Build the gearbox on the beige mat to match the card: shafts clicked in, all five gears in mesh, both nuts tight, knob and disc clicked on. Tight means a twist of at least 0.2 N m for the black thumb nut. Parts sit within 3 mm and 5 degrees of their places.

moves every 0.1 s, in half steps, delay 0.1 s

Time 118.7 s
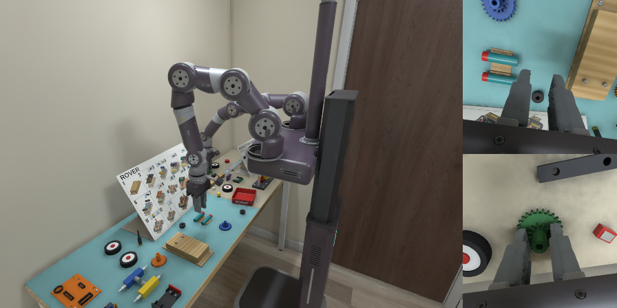C523 R464668586500600500448500415025e509565559 L467644447500600500448500414023e463517447

R502498499501500502475
hold
hold
hold
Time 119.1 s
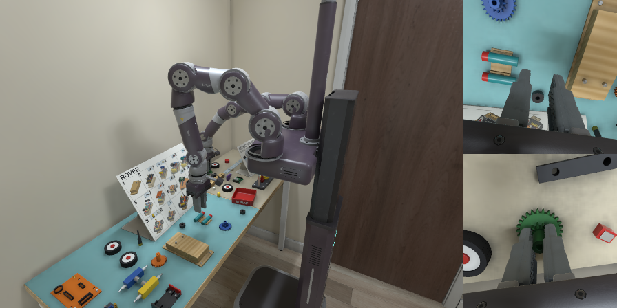C523 R464668586499600500448500415014e509564559 L467644447500600500448500414023e463517447

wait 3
R503498501
hold
R503498501
hold
hold
R503472501
R503444501
R502426499
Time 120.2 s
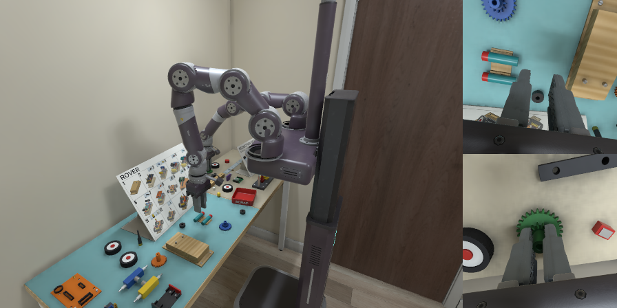C523 R464665586499600501448500415014e509562560 L466644447500600500448500414023e463517447

R503426498
R502426499
R503426501
R503434501
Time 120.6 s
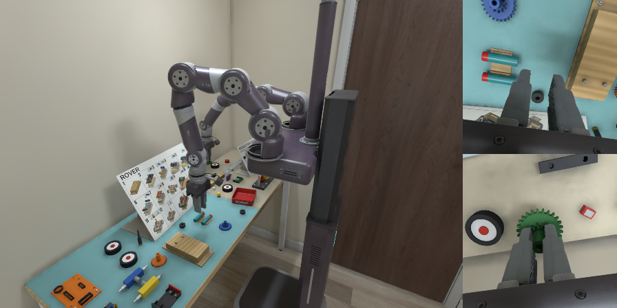C523 R464649586499600501448500415014e508547560 L467644447500600500448500414023e463517447

R503444501
R502466499
hold
hold
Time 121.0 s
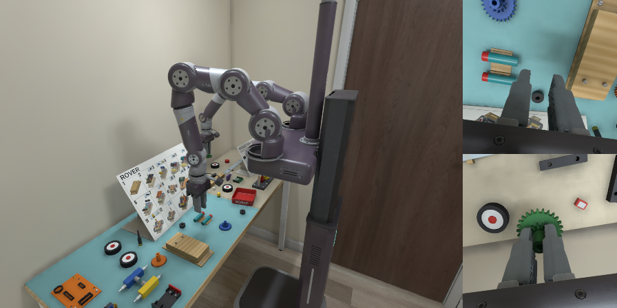C523 R464640586499600500448500415014e510537559 L467644447500600500448500414023e463517447

hold
B498503500
B492511500
R503496498500500500500 B483522500
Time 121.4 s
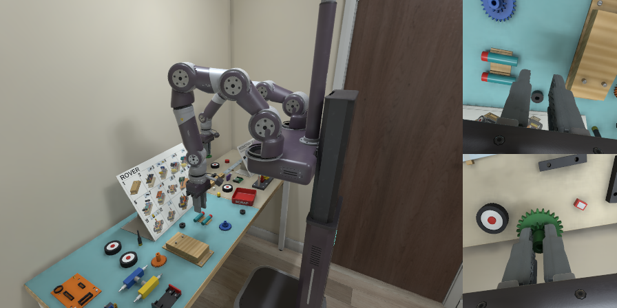C523 R464640585499600500448500415014e510537558 L467644446500600500448500414023e463517447

B475533499
R503490486 B469541499
B465546500
B465546500
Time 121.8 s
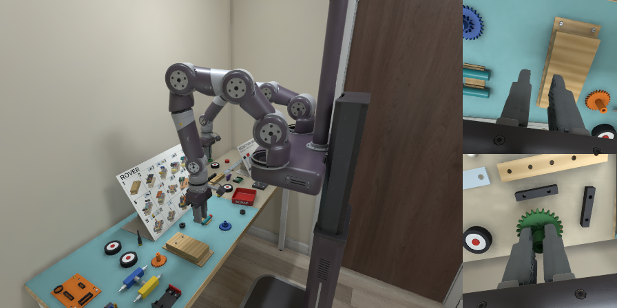C523 R467639563499600500448500415014e512537536 L469644423500600501448500414023e465516424

B466544499
B471538499
B477530500
B486519500
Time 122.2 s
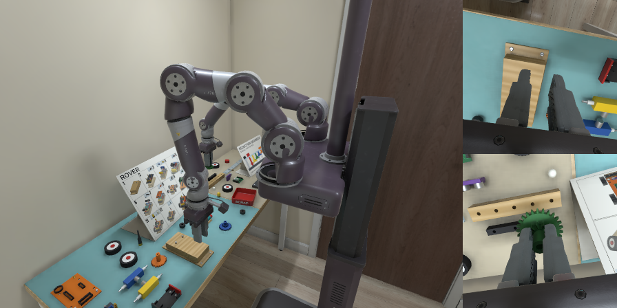C523 R469639543500600500448500415014e514538519 L471644404500600501448500414023e467517408

B494508500
hold
hold
hold
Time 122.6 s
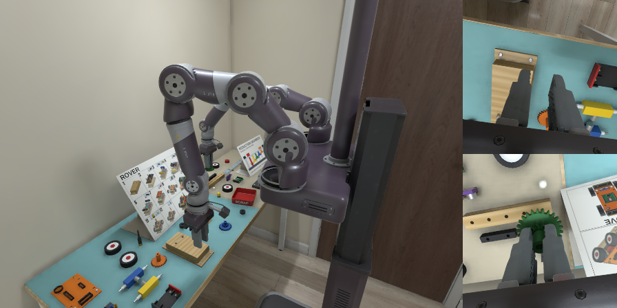C523 R469640541500600500448500415014e515538513 L471644401500600500448500414023e468516402

hold
hold
hold
hold
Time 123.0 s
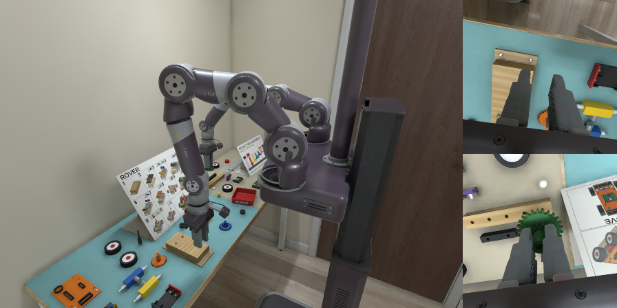C523 R469640540500600500448500415014e515537513 L471644400500600501448500414023e468517401

hold
hold
R532498508
R563500518
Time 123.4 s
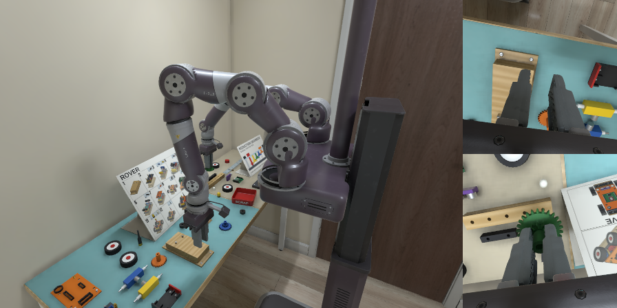C523 R470640540500600500448500415014e515537513 L471644401500600500448500414023e468517401

R586500527
R598500531
R603500532
R603502532
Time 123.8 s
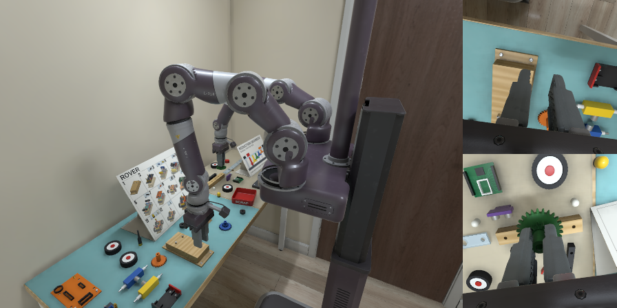C523 R488640546499600500448499415014e522530518 L471644401500600500448500414023e468517401

R604502533
R602502533
R603500532
R603502532
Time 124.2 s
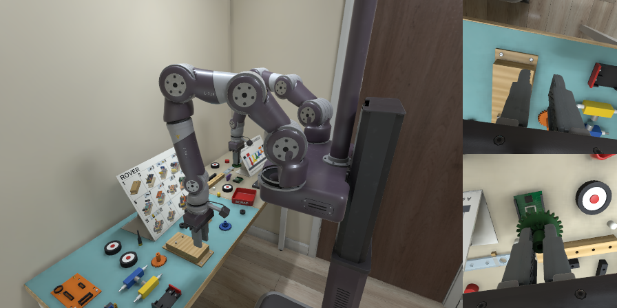C523 R510641554499600500448499415014e533525526 L471644401500600500448500414023e468517401

R604502533
R604502533
R602502533
R598502531
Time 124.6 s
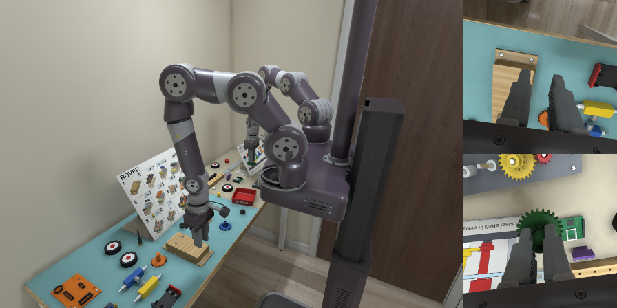C523 R535642562499600500448499415014e550522536 L471644401500600500448500414023e468517401

R576508524
R553512518
R526508509
hold
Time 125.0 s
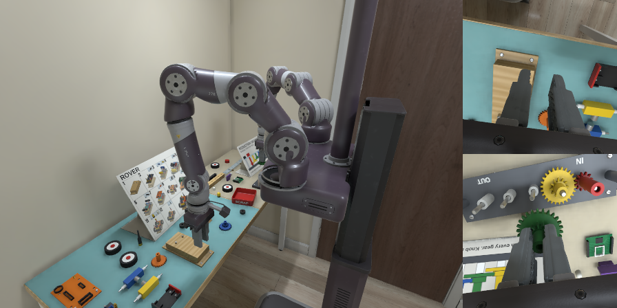C523 R547644566499600500448500415014e557524539 L472644401500600500448500414023e468517401

hold
hold
hold
hold
R517502489
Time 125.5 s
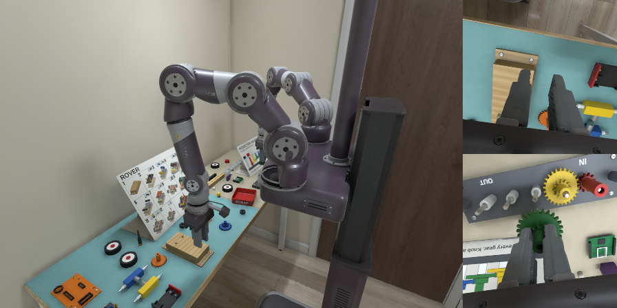C523 R547644566500600500448500415014e557524539 L471644401500600500448500414023e468517401

R532506479500498500500
R535508477
R532508479
R518510488
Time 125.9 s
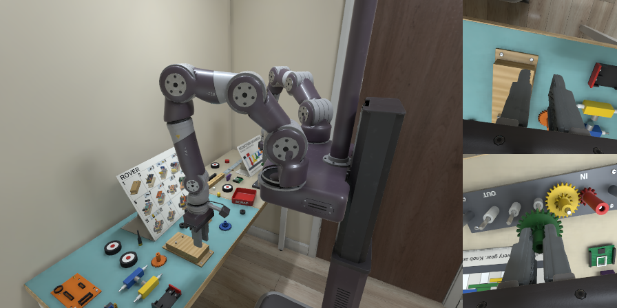C523 R552646563499600500448500414014e560524540 L471644401500600500448500414023e468517401

R507510496
R502510499
R501508497
R501504497
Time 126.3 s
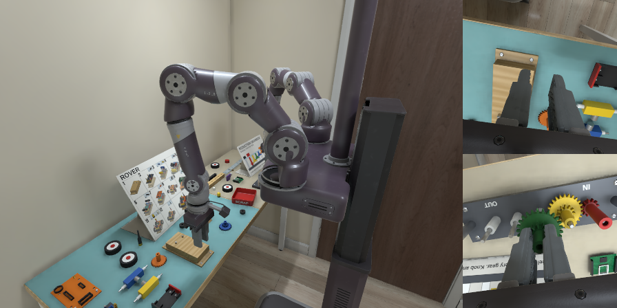C523 R554648562500600500448500414014e561525541 L471644401500600500448500414023e468517401

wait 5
R501498497
hold
hold
R501520497500490500500
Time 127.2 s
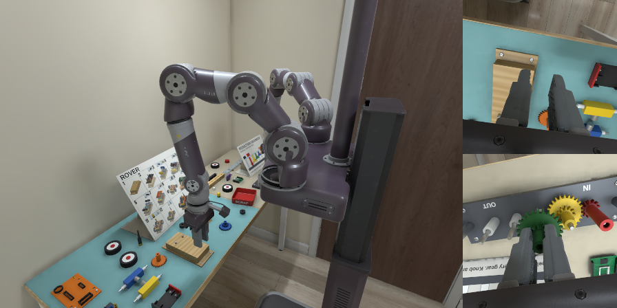C523 R554649562500600500448500414014e561526541 L471644401500600500448500414023e468517401

R499540498500482500500
R498542501500484500500
R499532498500490500500
R501524497
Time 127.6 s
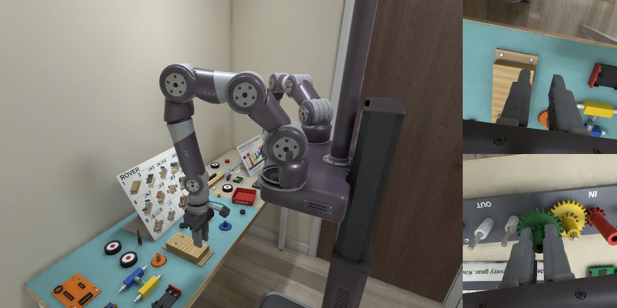C523 R554656562500600500456500410014e560532542 L471644401500600500448500414023e468517401

R501518497
hold
hold
hold
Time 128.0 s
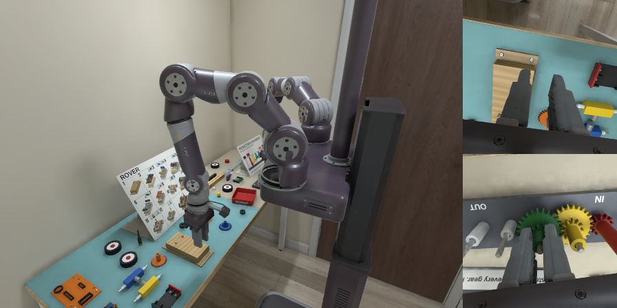C523 R554660562500600500458500409014e560536543 L471644401500600500448500414023e468517401

R502498496500500500514 L471500503
R502498496500500500509 L442502507
L440502507
L450502505
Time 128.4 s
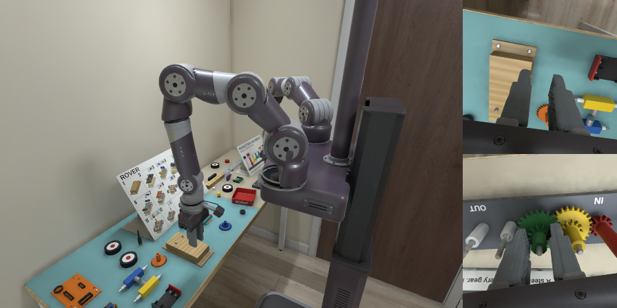C523 R554660562500600500458500409023e560536543 L465644402500600500448500414023e467517402

L457502505
L458500506
L463500506
L478500503
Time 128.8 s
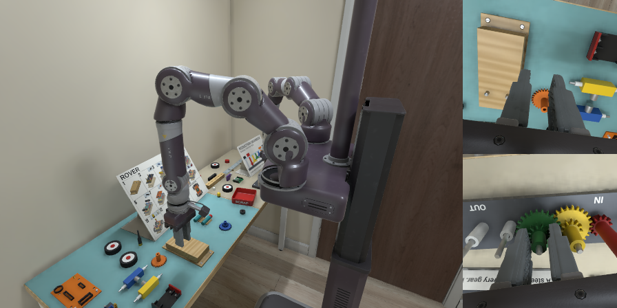C523 R554660562500600500458500409023e560536543 L455645403500600500448500414023e465518402

Le478500503
L498498497501500502540
R502494499 L487500499500500500540
R502488499 L472502505500500500540
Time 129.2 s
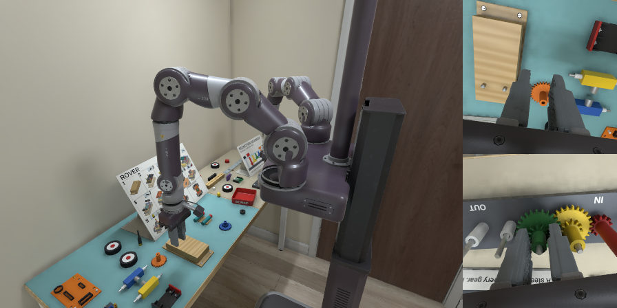C523 R554660562500600500458500409023e560536543 L452645404500600500448500414044e464519402

R500486500 L463502506500500500531
R499486498 L462500504
R501486497 L462500504501500502500
R503476498 L459500504
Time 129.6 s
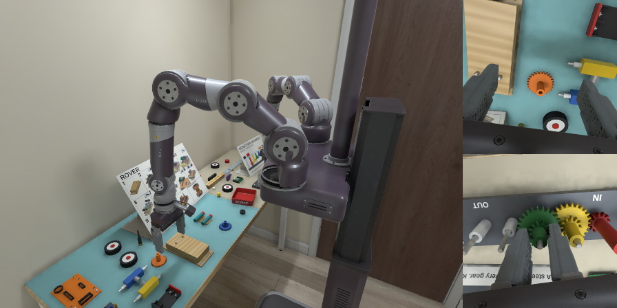C523 R554658562500600500458500409023e560534543 L445645405500600500448500415090e463520402

R502458499 L453500505
R485450488 L460500505
R456456474
R432470456498502501540 L496500498
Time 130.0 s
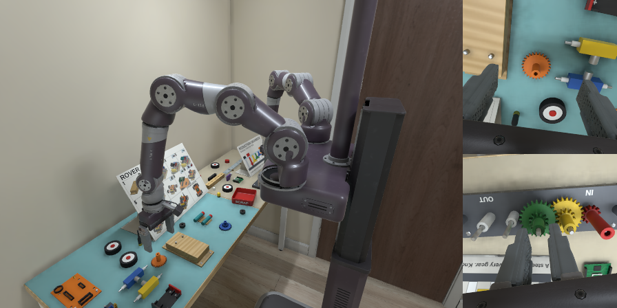C523 R551649561500600501458500409023e558525539 L435646406500600500448500415090e461523402

R417484445498502501540
R410494438500502500540
R412498434500504500527
R414498430
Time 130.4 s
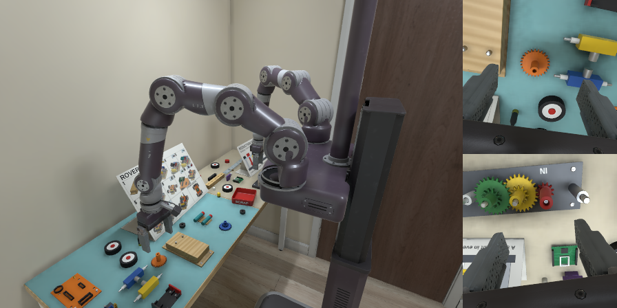C523 R536646551500600501457501410077e547522533 L435646406500600500448500415090e461523402

R419498427498502501500
R424498419498502501500
R429498415499502503500
R435498411499502503500
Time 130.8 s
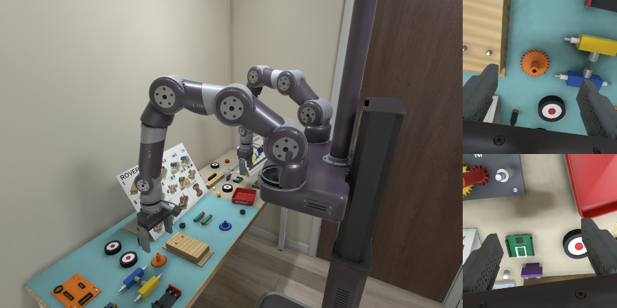C523 R518646535501600501455501411090e532522521 L435646406499600500448500415090e461523402

R439498406498502501500
R444498403498502501500
R452498400498504501500
R460496397
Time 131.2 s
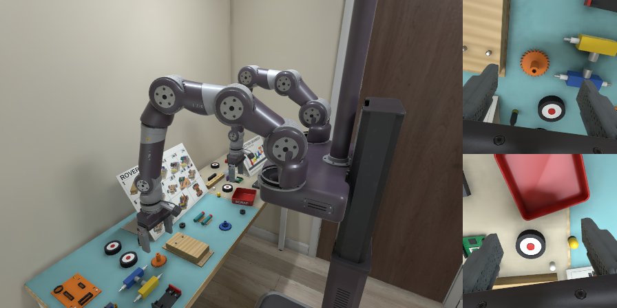C523 R504646515500600501453501412090e521521506 L435646406500600500448500415090e461523402

R466496393498502501500 L503498501
R473498392498502501500
R482500391498502501500
R488500390498502501500
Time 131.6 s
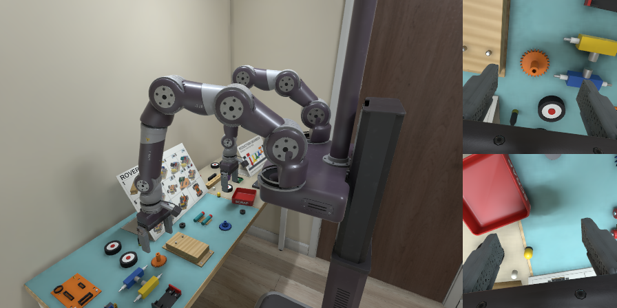C523 R496645489500600501451501413090e513521483 L435646406500600500448500415090e461523402

R495498388498502501500
R500498389498502501500
R505498388498502501500
R506498402498502501500
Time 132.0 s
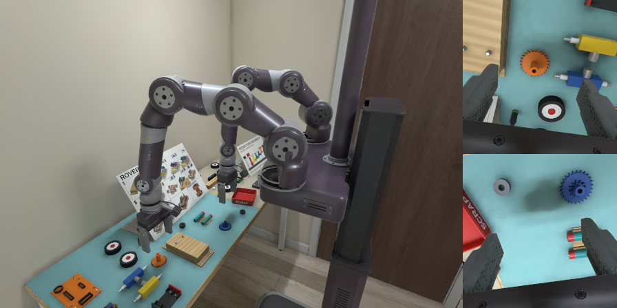C523 R495645469500600501449501414090e513520469 L435646406500600500448500415090e461523402

R506498423497502499500
R504500452
R503500479
R502500496498500501500
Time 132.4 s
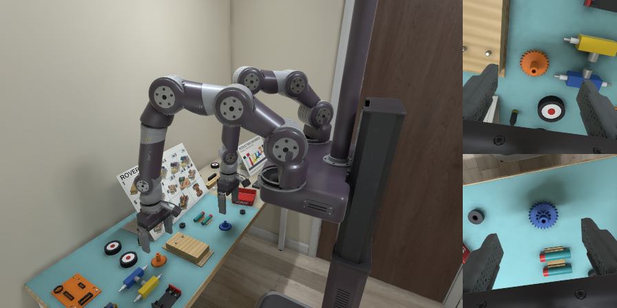C523 R495645451500600501448501414090e514521456 L435646406500600500448500415090e461523402

hold
hold
hold
hold
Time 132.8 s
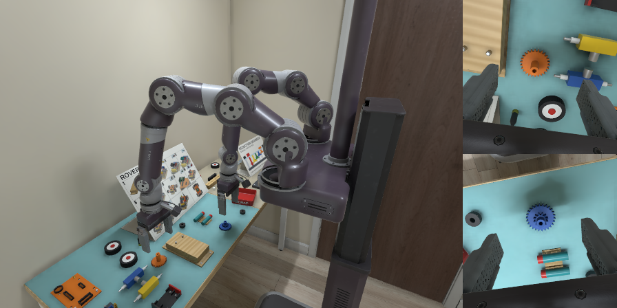C523 R495645451500600500448500414090e514521456 L435646406500600500448500415090e461523402

hold
hold
R504498502
hold
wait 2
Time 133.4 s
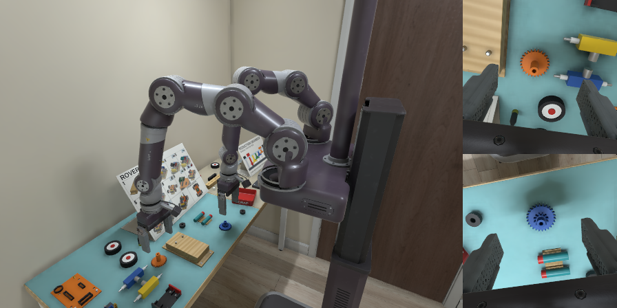C523 R496645451500600500448500414090e514521456 L435646406500600500448500415090e461523402

R493518507500500500460
R483540514500500500460
R482554517500500500460
R486558514498500501468
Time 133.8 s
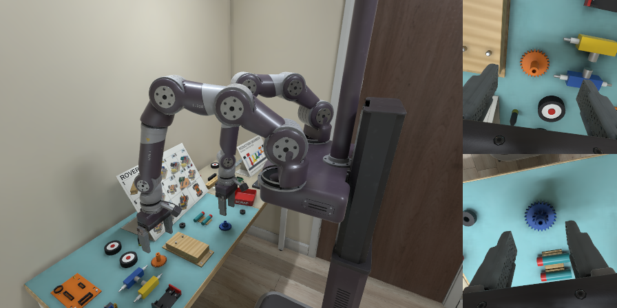C523 R493651453500600500448500415048e512525457 L435646406499600500448500415090e461523402

R492562510
R499562503
R504552499
R504538499501500502500
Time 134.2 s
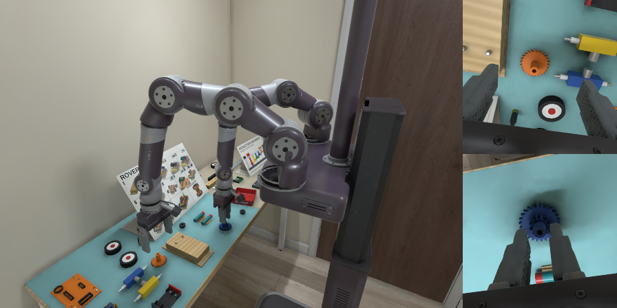C523 R491666455500600500448500414025e507541458 L435646406499600500448500415090e461523402

R503520501
hold
hold
R503498501500500500475
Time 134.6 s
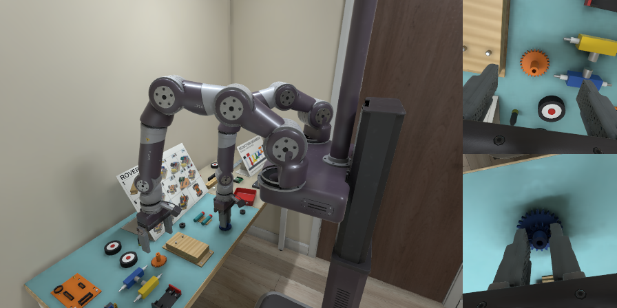C523 R491668455500600500448500414025e507544458 L435646406500600500448500415090e461523402

hold
hold
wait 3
R503466501
R503432501
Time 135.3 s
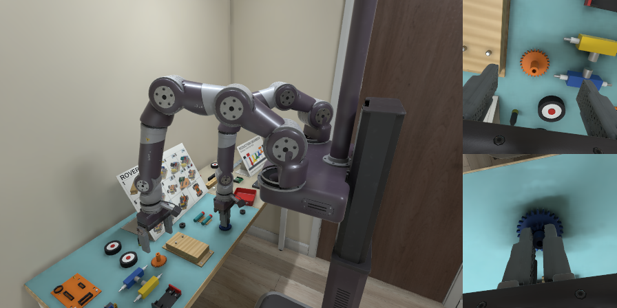C523 R491668455500600500448500414014e508541458 L435646406500600500448500415090e461523402

R502408503
R505400511
R511412541
R519436574
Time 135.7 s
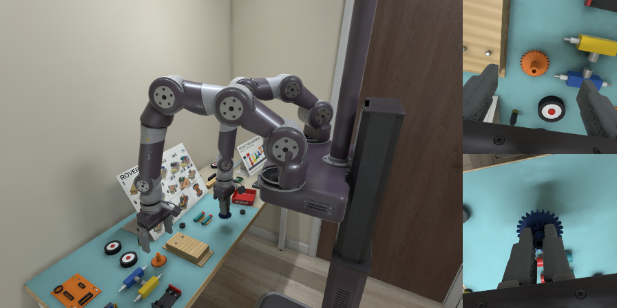C523 R491651455499600500448499414014e511527459 L435646406500600500448500415090e461523402

R524466597
R527488608
R529498608
R535500609
